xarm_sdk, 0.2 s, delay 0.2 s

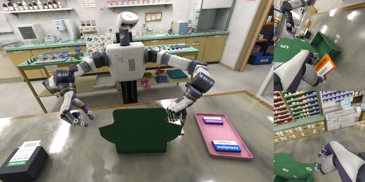R 673 -182 225, 29 69 -67, 92 -38 0, 11, tips 15 28 124, 15 65 125, 6 44 75, -10 40 66, -21 39 59. L 646 190 114, 34 -4 -94, 12 99 0, 32, tips 15 -15 124, 15 -78 125, 6 -45 63, -10 -42 56, -22 -42 51. Base. Camera 1041 -15 569, -84 7 -53, 12 99 -5
right.set_servo_cartesian([673.2, -181.5, 225.4, 179.8, -48.0, 67.6])
right.set_gripper_position(101)
right.move_thumb(14.9, 28.0, 124.4)
right.move_index(15.4, 65.2, 125.2)
right.move_middle(6.4, 43.5, 74.8)
right.move_ring(-9.9, 40.1, 65.7)
right.move_little(-21.4, 39.0, 59.3)
left.set_servo_cartesian([645.8, 189.7, 114.5, -179.8, 19.9, 173.1])
left.set_gripper_position(280)
left.move_thumb(15.1, -14.8, 124.4)
left.move_index(15.2, -78.2, 125.1)
left.move_middle(6.3, -44.7, 62.8)
left.move_ring(-10.5, -42.2, 56.0)
left.move_little(-22.0, -41.7, 51.0)
base.move(0.0, 0.0, 0.0)

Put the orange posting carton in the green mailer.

right.set_servo_cartesian([673.3, -181.7, 225.1, 179.8, -48.0, 67.6])
right.set_gripper_position(99)
right.move_thumb(15.0, 27.8, 124.5)
right.move_index(15.2, 65.3, 125.2)
right.move_middle(6.5, 43.6, 74.5)
right.move_ring(-10.0, 40.0, 66.2)
right.move_little(-20.4, 39.0, 59.4)
left.set_servo_cartesian([634.0, 85.4, 112.5, -179.8, 19.9, 172.6])
left.set_gripper_position(146)
left.move_thumb(15.8, -26.6, 122.5)
left.move_index(16.2, -67.0, 123.5)
left.move_middle(6.3, -44.5, 63.0)
left.move_ring(-10.5, -42.1, 55.8)
left.move_little(-21.5, -41.7, 50.8)
base.move(0.0, -0.1, 0.0)
